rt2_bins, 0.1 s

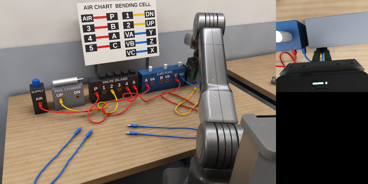R 800 -134 64, 21 8 -97, 32 -95 -1, 13. Base. Camera -433 259 642, 88 -6 -48, -6 -100 2

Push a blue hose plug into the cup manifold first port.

0 129 128 128 128 128 128 255 128 128 128
